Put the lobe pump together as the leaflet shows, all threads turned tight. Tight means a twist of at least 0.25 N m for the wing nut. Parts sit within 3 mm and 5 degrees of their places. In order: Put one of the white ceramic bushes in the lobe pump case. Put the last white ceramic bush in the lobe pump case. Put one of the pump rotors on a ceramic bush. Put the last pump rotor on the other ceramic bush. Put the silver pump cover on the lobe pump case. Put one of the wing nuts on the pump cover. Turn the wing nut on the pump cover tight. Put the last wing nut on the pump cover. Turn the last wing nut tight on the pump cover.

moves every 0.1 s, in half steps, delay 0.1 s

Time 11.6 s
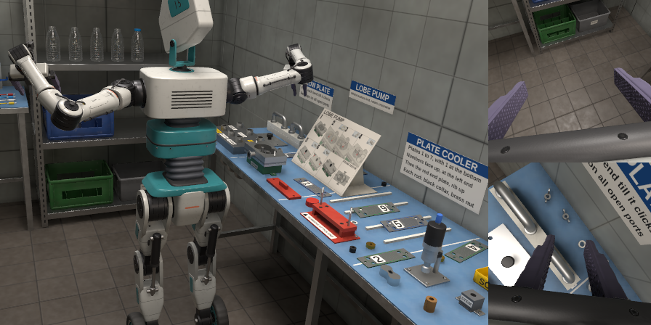C521 R587644883527589537593486466044e572597784 L306628730494566575598490517128e362623642

hold
hold
R522536495499510507500
R543572494496518512500
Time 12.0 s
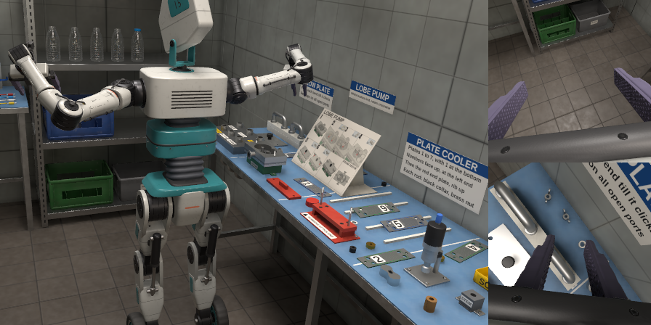C521 R587645883527589537593487465044e573598784 L306629730494566575598490517128e362623642

R552586494497522514500
R551584492496524512500
R548584491496522512500
R548584491496522512500
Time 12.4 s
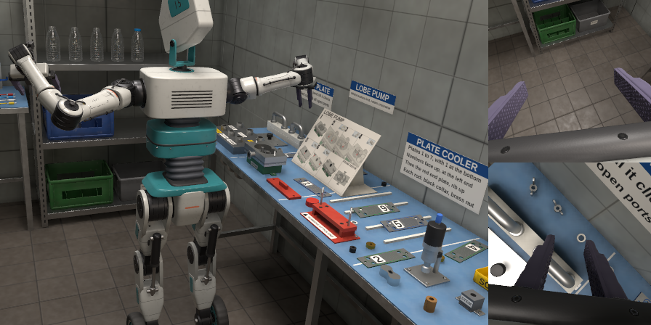C521 R597661882523592531587494452044e573601787 L306629731494566575598490517128e361623642

R546582492496522510500
R538578493495518509500
R528572495498512505500
R518566497499508503500
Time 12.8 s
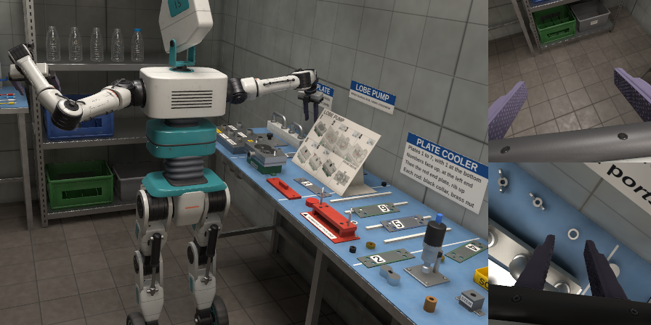C521 R607681880519595523578500438044e572609793 L306629731494566575598490517128e361623642

R507556497
R502546499
R500526500
hold
